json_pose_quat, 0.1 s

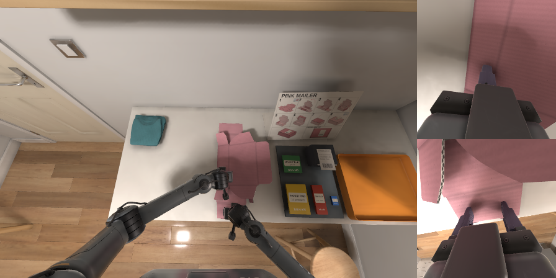R 169 -118 15, 1 0 -100, -5 -100 0, 65. L 359 -87 45, 27 -21 -94, -3 -98 20, 0. Base. Head 0 69. Camera 216 0 932, 36 0 -93, 0 -100 0
{"right": {"position": [0.169, -0.118, 0.015], "rotation": [0.001, -1.000, 0.025, -0.003], "gripper": 0.065}, "left": {"position": [0.359, -0.087, 0.045], "rotation": [0.104, 0.985, -0.003, 0.136], "gripper": 0.000}, "base": [0.000, 0.000, 0.000], "head": [0.001, 1.199]}

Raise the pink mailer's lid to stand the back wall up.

{"right": {"position": [0.165, -0.122, 0.002], "rotation": [0.004, -1.000, 0.019, -0.002]}, "left": {"position": [0.357, -0.089, 0.040], "rotation": [0.105, 0.985, -0.002, 0.136]}}
